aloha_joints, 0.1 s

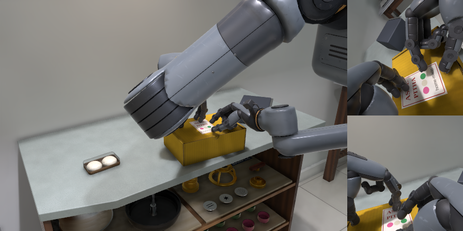R joints 1 4 -67 83 -69 -50 141, 417 183 100, 46 65 -60, 88 -42 22, 5, tips 17 31 124, 25 62 125, 6 43 75, -13 40 67. L joints 1 56 -24 118 58 -55 -34, 480 241 99, 14 13 -98, -43 90 6, 66, tips 17 -5 124, 27 -88 125, 6 -88 125, -13 -40 67. Torso joints 810. Base. Camera -350 587 522, 86 -30 -41, -34 -94 -2
[0.024, 0.972, -0.423, 2.068, 1.021, -0.969, -0.596, 0.69, 0.017, -0.005, 0.124, 0.027, -0.088, 0.125, 0.006, -0.088, 0.125, -0.013, -0.040, 0.067, 0.015, 0.073, -1.178, 1.457, -1.207, -0.869, 2.463, 0.06, 0.017, 0.031, 0.124, 0.025, 0.062, 0.125, 0.006, 0.043, 0.075, -0.013, 0.040, 0.067, 0.810, 0.000, 0.000, 0.000]

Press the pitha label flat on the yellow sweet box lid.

[0.037, 0.963, -0.445, 2.052, 0.998, -0.978, -0.587, 0.73, 0.017, -0.005, 0.124, 0.028, -0.095, 0.124, 0.006, -0.088, 0.125, -0.013, -0.040, 0.067, -0.022, 0.092, -1.197, 1.503, -1.221, -0.891, 2.441, 0.07, 0.017, 0.028, 0.124, 0.025, 0.065, 0.125, 0.006, 0.043, 0.075, -0.013, 0.040, 0.066, 0.810, 0.000, 0.000, 0.000]
